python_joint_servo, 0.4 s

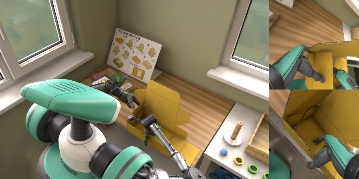R joints 53 33 -70 112 37 -84 55, 417 -23 829, -23 -6 -97, 93 27 -24, 82, tips 15 -2 124, 23 95 127, 6 95 125, -10 40 64, -21 39 58. L joints 42 55 -47 99 89 -51 67, 508 124 898, -19 -88 -43, -81 -11 58, 96, tips 18 14 122, 24 -102 126, 6 -105 125, -10 -40 66, -21 -39 60. Torso joints 266. Base. Camera -213 -441 1886, 57 47 -67, 63 -78 -1
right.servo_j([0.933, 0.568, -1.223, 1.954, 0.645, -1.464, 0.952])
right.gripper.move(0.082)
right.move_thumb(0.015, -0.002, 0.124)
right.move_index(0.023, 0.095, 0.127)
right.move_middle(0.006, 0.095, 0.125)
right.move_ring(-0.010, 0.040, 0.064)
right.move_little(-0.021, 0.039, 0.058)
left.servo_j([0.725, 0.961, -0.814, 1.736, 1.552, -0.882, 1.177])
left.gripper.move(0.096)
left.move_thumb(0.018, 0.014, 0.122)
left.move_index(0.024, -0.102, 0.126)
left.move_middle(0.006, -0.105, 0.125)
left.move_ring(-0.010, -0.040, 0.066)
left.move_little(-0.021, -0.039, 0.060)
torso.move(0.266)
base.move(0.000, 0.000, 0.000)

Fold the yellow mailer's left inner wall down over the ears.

right.servo_j([0.932, 0.553, -1.230, 1.917, 0.666, -1.467, 0.935])
right.gripper.move(0.083)
right.move_thumb(0.016, 0.000, 0.125)
right.move_index(0.023, 0.101, 0.126)
right.move_middle(0.007, 0.097, 0.126)
right.move_ring(-0.010, 0.040, 0.065)
right.move_little(-0.021, 0.039, 0.059)
left.servo_j([0.618, 1.010, -0.885, 2.023, 0.760, -0.726, 1.771])
left.move_thumb(0.019, 0.012, 0.124)
left.move_index(0.024, -0.101, 0.127)
left.move_middle(0.006, -0.105, 0.126)
